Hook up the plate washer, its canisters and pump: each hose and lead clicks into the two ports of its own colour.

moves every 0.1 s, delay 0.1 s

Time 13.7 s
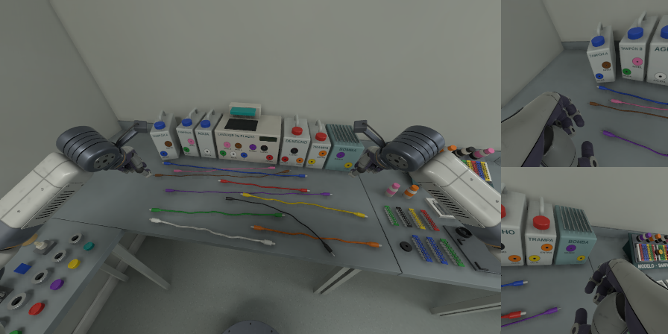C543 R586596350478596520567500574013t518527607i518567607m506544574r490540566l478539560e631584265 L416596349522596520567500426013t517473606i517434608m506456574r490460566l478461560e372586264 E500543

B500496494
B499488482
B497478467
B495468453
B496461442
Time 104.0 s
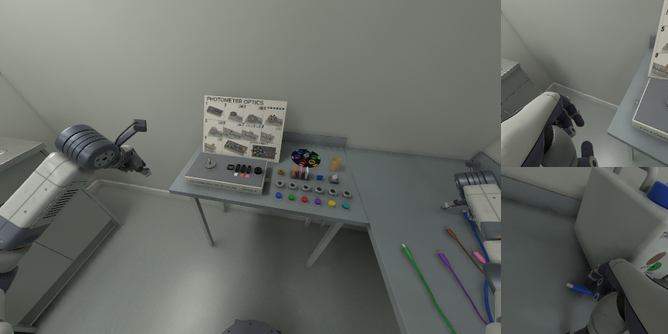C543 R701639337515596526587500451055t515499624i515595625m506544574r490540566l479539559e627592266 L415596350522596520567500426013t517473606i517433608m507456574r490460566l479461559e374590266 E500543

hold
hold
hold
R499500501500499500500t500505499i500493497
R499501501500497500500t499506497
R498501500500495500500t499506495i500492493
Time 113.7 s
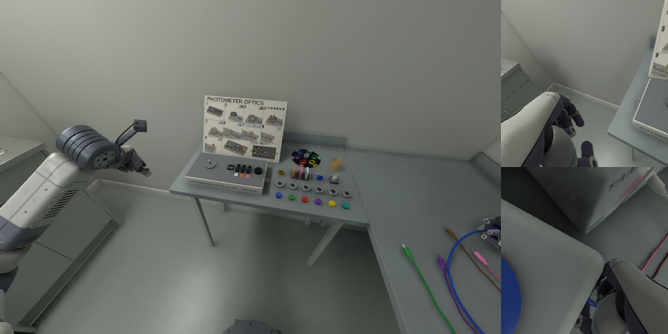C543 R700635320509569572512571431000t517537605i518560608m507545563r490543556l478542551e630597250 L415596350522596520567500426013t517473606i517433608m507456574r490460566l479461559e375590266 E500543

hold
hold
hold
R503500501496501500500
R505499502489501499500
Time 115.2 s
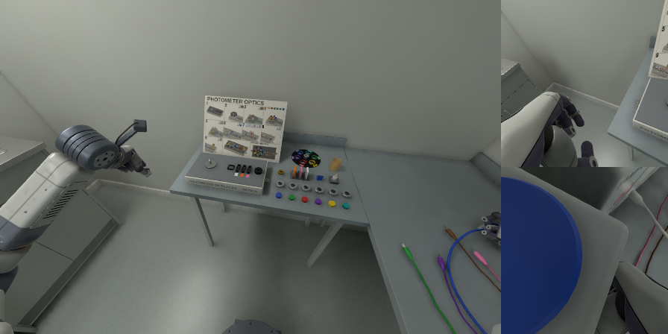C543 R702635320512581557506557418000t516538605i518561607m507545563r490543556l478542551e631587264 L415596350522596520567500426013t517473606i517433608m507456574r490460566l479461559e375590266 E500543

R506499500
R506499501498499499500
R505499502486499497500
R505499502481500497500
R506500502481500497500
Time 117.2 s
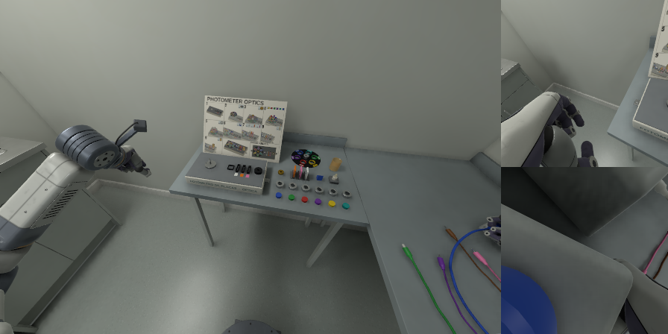C543 R704635321510570571504570429000t515538605i518561607m507545563r490543556l478542551e631590257 L415596350522596520567500426013t517473606i517433608m507456574r490460566l479461559e374590266 E500543

hold
hold
R503499500493500499500
R504499501488500498500
R504499501496500499500
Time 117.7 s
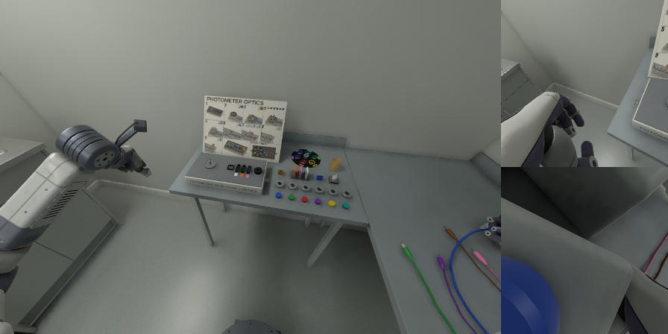C543 R705635321510574567505567425000t516538605i518561607m507545563r490543556l478542551e632589258 L415596350522596520567500426013t517473606i517433608m507456574r490460566l479461559e374590266 E500543

R503499500506500501500
R503499499502500500500
R502499499494500499500
R502499500498500500500
R501499500508501501500
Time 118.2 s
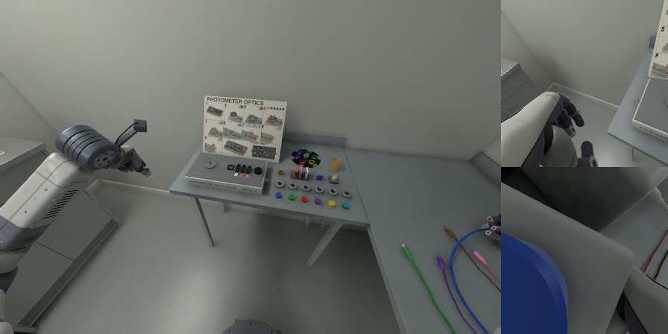C543 R705635321511576564506564423000t516538605i518561607m507545563r490543556l478542551e632587261 L415596350522596520567500426013t517473606i517433608m507456574r490460566l479461559e374590266 E500543

R497499498509500501500t507525483
R494499497505500501500
R494499497
hold
hold
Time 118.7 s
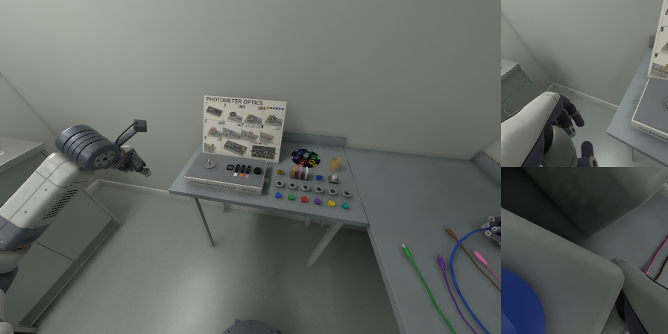C543 R704635321510570571505571430000t518537606i518560607m507545563r490543556l478542551e631590256 L415596350521596520567500426013t517473606i517433608m507456574r490460566l479461559e374590265 E500543

hold
hold
R497500499
R498500499
hold
hold
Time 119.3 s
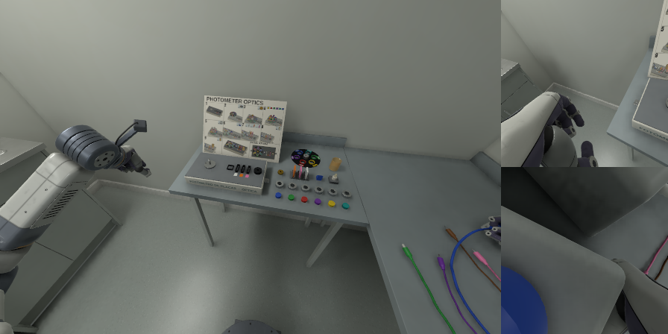C543 R705635321510570571505571430000t518537606i518560607m507545563r490543556l478542551e631590256 L415596350521596520567500426013t517473606i517433608m507456574r490460566l479461559e374590265 E500543

hold
R500499500500500500500
hold
hold
hold
R500500500
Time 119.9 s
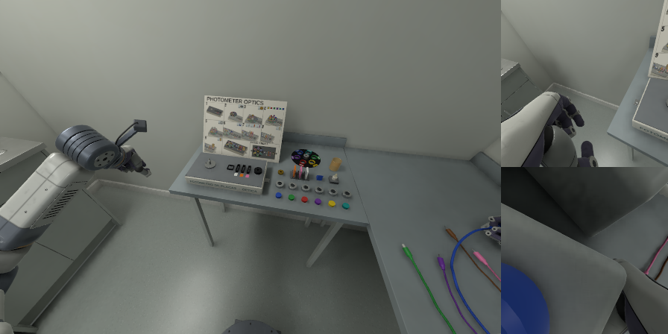C543 R705635321509570571505571430000t518538606i518560607m507545563r490543556l478542551e631590257 L415596350522596520567500426013t517473606i517433608m507456574r490460566l479461559e374590265 E500543

hold
hold
hold
Rt504519488i506477483
R499499498t501506497i501492496
Rt500499500i500501500
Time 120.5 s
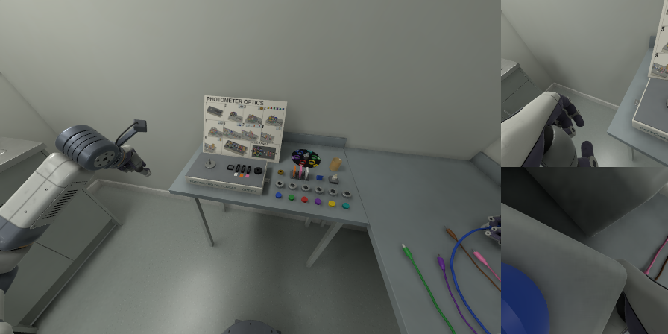C543 R705635321510570571505571430000t518537606i518560607m507545563r490543556l478542551e631590257 L415596350522596520567500426013t517473606i517433608m507456574r490460566l479461559e374590266 E500543

R499499498t500497500i500504500
Rt500495500i499506500m500500501
R499500500500501500500t500492501i499506500m500499505r500500503l500499501
Ri499503500m500500506r500498506l501498505
Rt500496500i500501500m500500506r500499504l500498504
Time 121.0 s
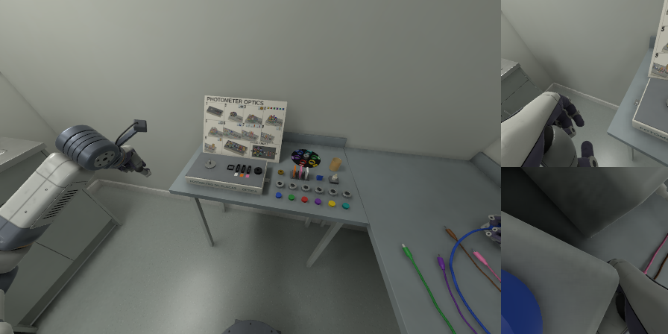C543 R705635320510570571504571429011t518530607i517566608m507544566r490543557l478541551e632590256 L415596350522596520567500426013t517473606i517433608m507456574r490460566l479461559e374590266 E500543

R500500500m499500506r500498506l501498506
hold
Rm500499504r500498503l501500504
Rm500500502r500500502l501500502
R500500499m500500501
R498496497500499500500l500500501
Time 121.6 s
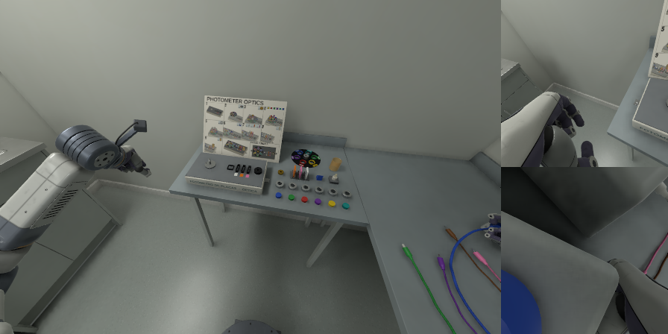C543 R705635320510570571504571429013t518528606i517567608m506544574r490540565l479539559e631590256 L415596350522596520567500426013t517473606i517433608m507456574r490460566l479461559e374590266 E500543

R495492493499498500500r500500501
R490487490498496500500
R487483488497494499500
R484481489495490498500
R482481491494486497500
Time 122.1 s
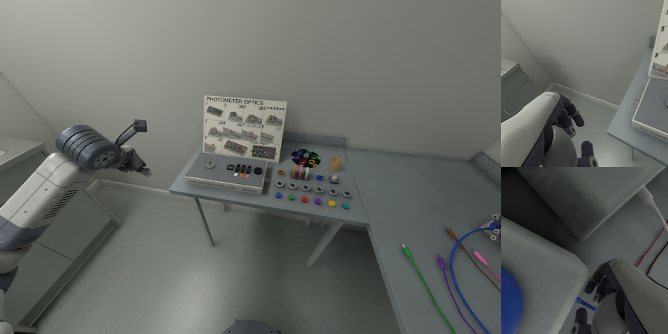C543 R701630317507572569508569428013t518528606i517567608m506544574r490540566l478539560e632592251 L415596350522596520567500426013t517473606i517433608m507456574r490460566l479461559e374590266 E500543

R481483495493484497500
R481485497493483496500
R481486499492483496500
R480487499492482495500
R479488500493482495500
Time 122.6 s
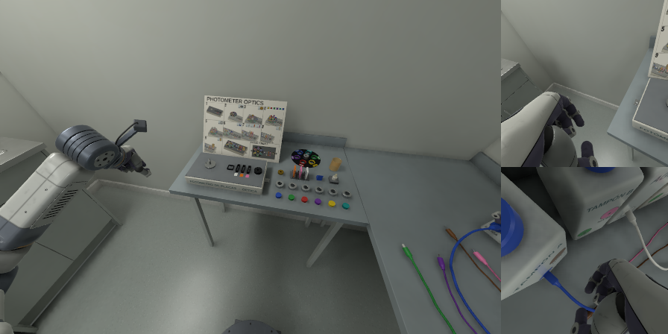C543 R691622314495579561532559426013t518528606i517567608m506544574r490540566l478539560e633593244 L415596350522596520567500426013t517473606i517433608m507456574r490460566l479461559e374590266 E500543

R478490501494482495500
R478491502494482494500
R478493502494482493500e502498488
R477493502495482493500e502498487
R476493502495482493500
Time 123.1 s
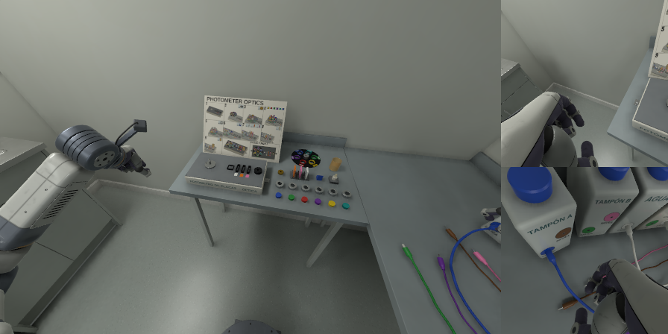C543 R680617314487587548560545434013t518528606i517567608m506544574r490540566l478539560e633592239 L415596350522596520567500426013t517473606i517433608m507456574r490460566l479461559e374590266 E500543

R476494502496483493500
R476495502496483492500
R477495502496483492500
R476494503497482492500
R476494503498482492500
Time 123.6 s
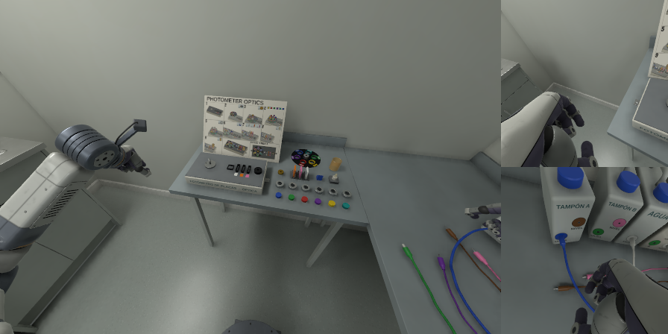C543 R668614314486592537582531453013t518528606i517567608m506544574r490540566l478539560e633592233 L415596350522596520567500426013t517473606i517433608m507456574r490460566l479461559e374590266 E500543

R476495502498482492500
R476496502499483492500
R475496502499483491500e499499488
R475495502500482491500
R475494502500482491500
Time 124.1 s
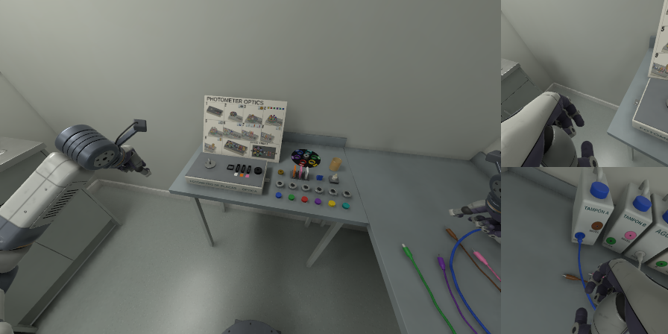C543 R656612315490595530597516480013t518528606i517567608m506544574r490540566l478539560e633593228 L415596350522596520567500426013t517473606i517433608m507456574r490460566l479461559e374590266 E500543

R473494502501483492500
R470494502501485493500
R464493502501488495500e501498497
R458492503501491496500e504493504
R452491504e508488513
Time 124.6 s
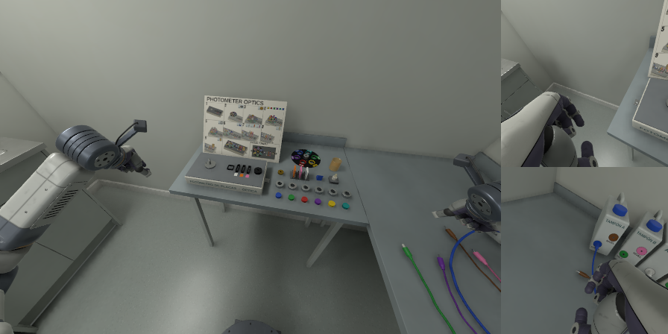C543 R641609316495596529600503507013t518528606i517567608m506544574r490540566l478539560e632593224 L415596350522596520567500426013t517473606i517433608m507456574r490460566l479461559e374590266 E500543

R449489504500497499500e513475521
R454490504e519458523
R461491503e520444523
R471494502e515448520
R482496501e509459513
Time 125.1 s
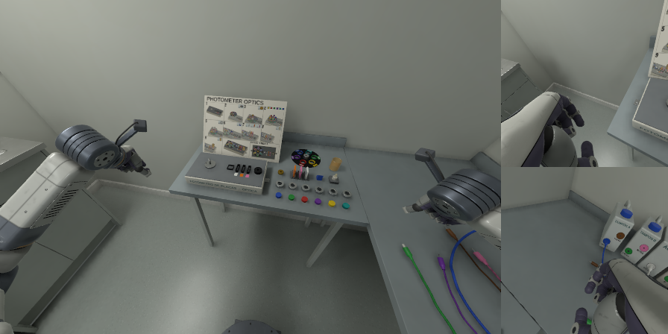C543 R618604318497596529599500513013t518528606i517567608m506544574r490540566l478539560e639577233 L415596350522596520567500426013t517473606i517433608m507456574r490460566l479461559e374590266 E500543

R491498500e503478508
Re501492502
R500500500
hold
hold
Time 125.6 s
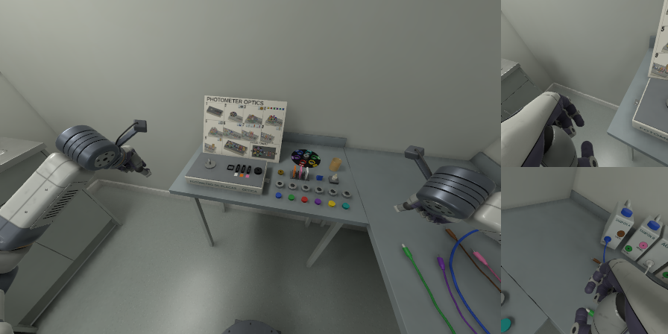C543 R613603318496596529599500512013t518528606i517567608m506544574r490540566l478539560e642567236 L415596350522596520567500426013t517473606i517433608m507456574r490460566l479461559e374590266 E500543

B500500494
B500500479
B500500461
B500500449
B500500448
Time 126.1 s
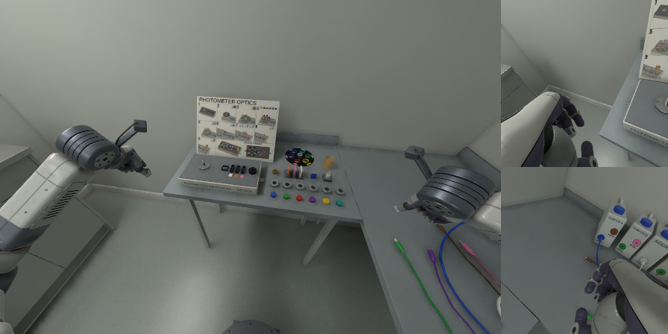C543 R613603318496596529599500512013t518528606i517567608m506544574r490540566l478539560e642567236 L415596350522596520567500426013t517473606i517433608m507456574r490460566l479461559e375590265 E500543

B500500458
B500500476
hold
hold
hold
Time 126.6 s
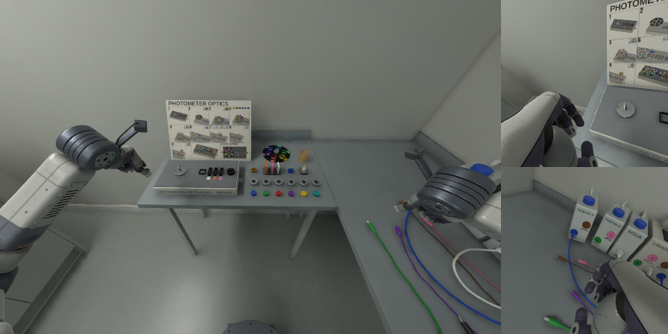C543 R613603318496596529599501513013t518528606i517567608m506544574r490540566l478539560e641567236 L415596350521596520567500426013t517473606i517433608m507456574r490460566l479461559e374590266 E500543

hold
hold
R500506500
R500512500
R500523499
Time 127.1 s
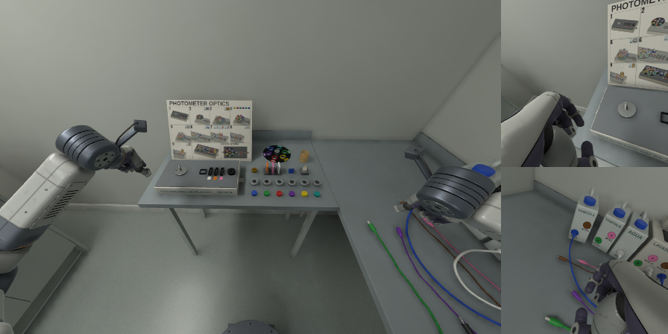C543 R613604318496596529599500513013t518528606i517567608m506544574r490540566l478539560e641567236 L415596350522596520567500426013t517473606i517433608m507456574r490460566l479461559e374590266 E500543

R500532499
R500542499e500504497
R500547500
R500544500
R500538500
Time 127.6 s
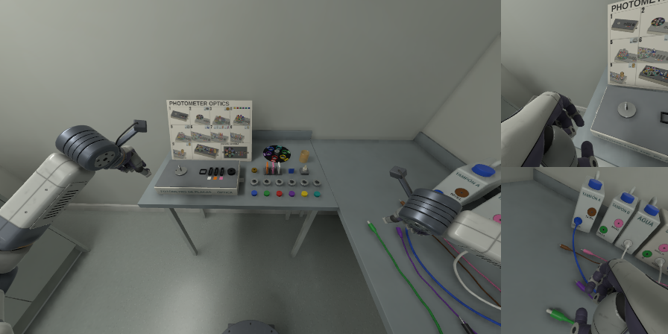C543 R613621318496596529599500512013t518528606i517567608m506544574r490540566l478539560e641570235 L415596350522596520567500426013t517473606i517433608m507456574r490460566l479461559e374590266 E500543

R500528500
R500519499
R499509500
hold
R500500500
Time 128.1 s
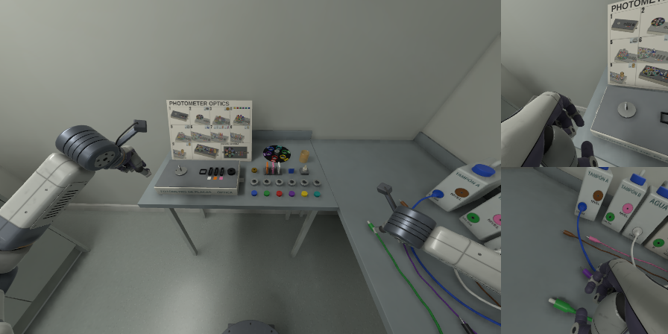C543 R613634318496596529599500513013t518528606i517567608m506544574r490540566l478539560e639578234 L415596350522596520567500426013t517473606i517433608m507456574r490460566l479461559e374590266 E500543

hold
hold
R500503503t500503499i500498499
R499508506t501511496i502490496m500500498r500500498l501500498
R498516510t500504499i501496499m501500500r500500499l500500499
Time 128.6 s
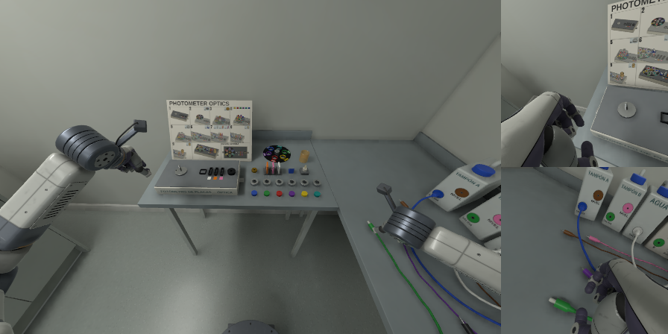C543 R613634318496596529599500513013t518528606i517567607m506544574r490540566l478539560e639579234 L415596350522596520567500426013t517473606i517433608m507456574r490460566l479461559e374590266 E500543

R498520511t501512495i502489495m500500498r500500498l500500498
R498521509t500498501i500499501m500500501r500500501l500500501
R498519506t500506498i501492498m500500498r500500498l501501499
R499513503t499493504i498506504m500500502r500500501l501500501
R500508501t499494503r500500501
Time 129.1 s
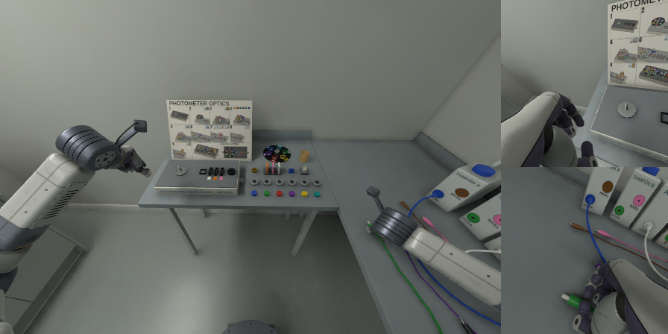C543 R612643322496596529599501513000t518537604i519557605m506544573r490540565l479539559e634590236 L415596350522596520567500426013t517473606i517433608m507456574r490460566l479461559e374590265 E500543

Rt499491505i498509504
Rt499491505i499504501
Rt500497501i500501500
Rt501500500
Rt500502500
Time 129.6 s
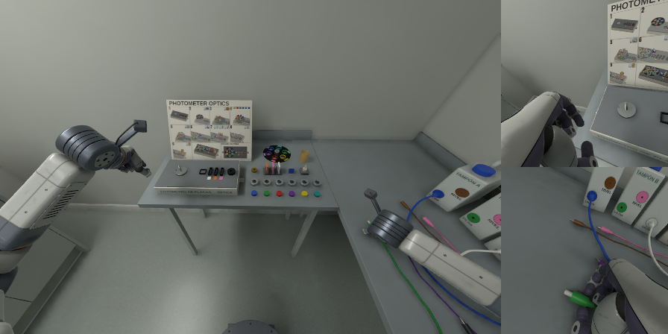C543 R612646322496596529599501513010t517529607i518564608m506544574r490540566l479539559e634591236 L415596350522596520567500426013t517473606i517433608m507456574r490460566l479461559e374590265 E500543

hold
Rt500505500i501495500
hold
Ri500495500
R500500500t500498499i500499499
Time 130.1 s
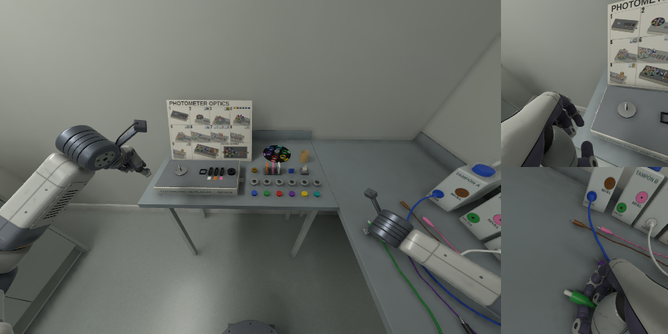C543 R612645322496596529599500513004t517533607i519560608m506544574r490540566l479539559e634591236 L415596350522596520567500426013t517473606i517433608m507456574r490460566l479461559e374590265 E500543

Rt501510493i502489493m500500498r500500499l500500499
Rt503522485i505479485m500500497r500500497l500500497
Rt504530479i506474479m500500497
R500501500t504528480m500500497r500500497
Rt504528479i507473478m500500497r500500497l501501497
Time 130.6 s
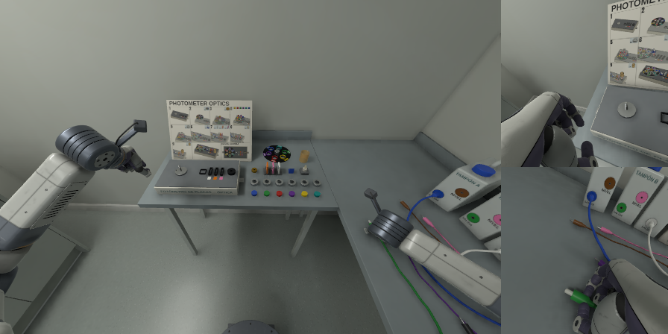C543 R612646322496596529599500513001t518535605i518558607m506544572r490540563l479539557e634591236 L415596350522596520567500426013t517473606i517433608m507456574r490460566l479461559e374590265 E500543

R500502500i507472477m500500497
Rm500500497r500500497
Rm500500497r500501497l500500498
hold
R500495500500501500500m500500497r500501497l500500498e502496503
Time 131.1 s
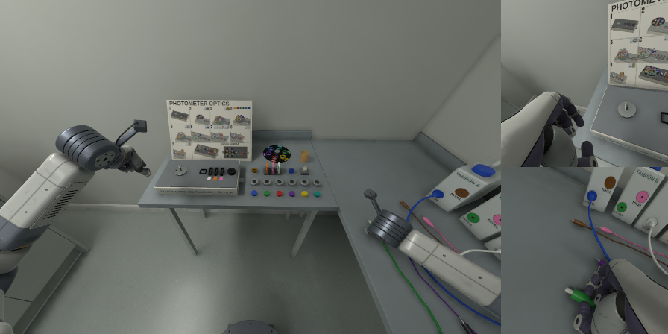C543 R612646323496596529599500512000t518537605i518560607m506544567r490540559l479540554e634592236 L415596350522596520567500426013t517473606i517433608m507456574r490460566l479461559e374590266 E500543

R501489500500503501500
R503482501500506502500
R504478501499509504500t504526480m500501498r500501499l500501499
R506475501499512506500
R509475501500515507500
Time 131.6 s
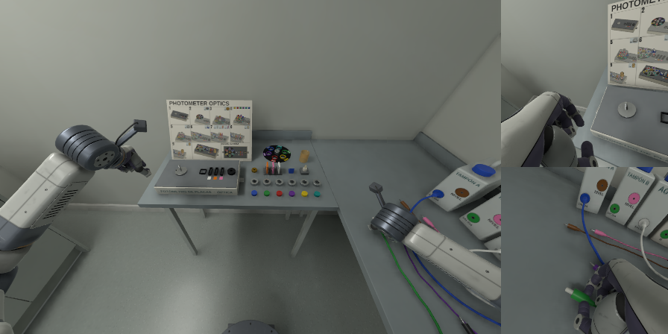C543 R613640323496596529600503505000t518537605i518560607m507544564r490541557l479540552e635590237 L415596350522596520567500426013t517473606i517433608m507456574r490460566l479461559e374590266 E500543

R513476501500517508500i507471476r499502499l500501500
R517480502500518509500e500498506
R521485502501518508500e504490504
R525489503501518508500e507485501
R527493503502517508500e504490500
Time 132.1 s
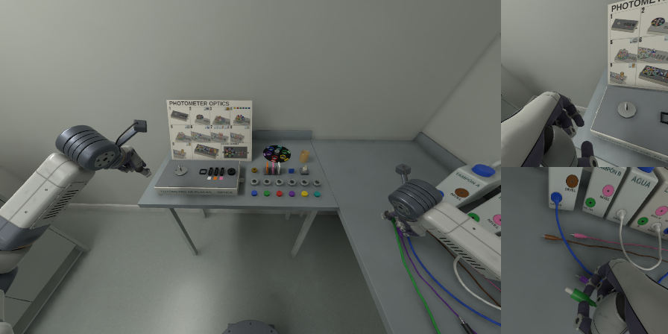C543 R620629324491594532596517477000t518537605i518560607m507545563r490543556l478542551e635589240 L415596350522596520567500426013t517473606i517433608m507456574r490460566l479461559e374590265 E500543

R528495504502517508500e501498499
R527498503503518507500e499503499
R528499503503518507500
R528500502504518506500
R528500502505518506500
